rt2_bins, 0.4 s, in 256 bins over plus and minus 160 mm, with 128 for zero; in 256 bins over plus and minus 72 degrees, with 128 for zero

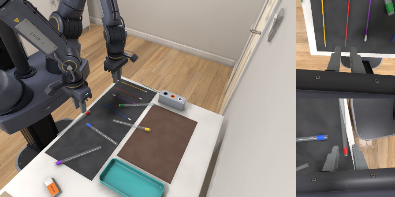R 302 -28 59, 0 0 -100, -99 13 0, 26. L 325 195 59, 0 0 -100, -4 -100 0, 18. Camera 753 -396 651, -29 65 -70, 88 46 6

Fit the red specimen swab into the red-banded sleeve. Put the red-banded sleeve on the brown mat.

0 129 129 103 128 127 127 194 129 127 100 129 128 129 214
